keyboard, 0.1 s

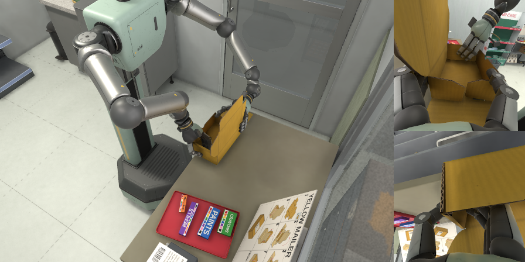R -1 1058 767, 43 86 -26, 62 -7 78, 22, tips 0 -18 143, 23 24 146, 0 22 146, -23 20 146. L 126 1022 913, -57 6 -82, -82 -2 57, 111, tips 0 65 145, 23 -63 146, 0 -63 146, -23 -63 147. Base. Camera 1934, -2 77 64, 100 3 0

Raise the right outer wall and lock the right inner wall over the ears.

R> r1 s1 x18 thumb 0 2 0 index 0 -1 0 middle 0 -3 0 ring 0 -1 0 L> x4 thumb 0 -1 0
